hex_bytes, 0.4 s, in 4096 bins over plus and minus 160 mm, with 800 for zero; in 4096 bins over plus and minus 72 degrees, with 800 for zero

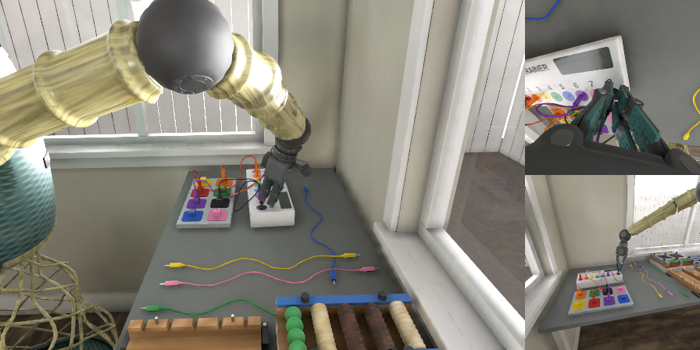R 11 475 909, -27 93 25, -43 12 -90, 11. Camera 574, -1 41 91, 100 2 0

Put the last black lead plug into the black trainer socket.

81B80F83D7FC805801FFF
